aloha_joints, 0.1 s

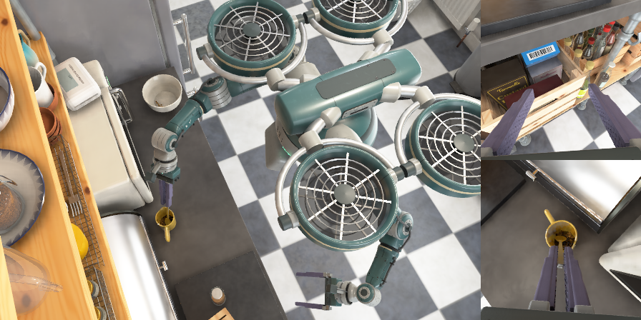R joints 74 12 -61 52 -106 71 -5, 511 -24 1025, 28 44 -86, 64 -75 -18, 9. L joints -36 27 41 87 98 -68 99, 218 369 865, 66 -44 -61, -47 -88 13, 80. Torso joints 631. Camera 469 435 2260, -17 -37 -91, -92 40 1
[-0.634, 0.478, 0.717, 1.526, 1.709, -1.182, 1.731, 1.00, 1.289, 0.210, -1.061, 0.912, -1.846, 1.240, -0.086, 0.11, 0.631]

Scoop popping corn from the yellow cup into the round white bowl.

[-0.634, 0.478, 0.718, 1.526, 1.709, -1.182, 1.731, 1.00, 1.341, 0.168, -1.095, 0.888, -1.879, 1.284, -0.044, 0.00, 0.631]
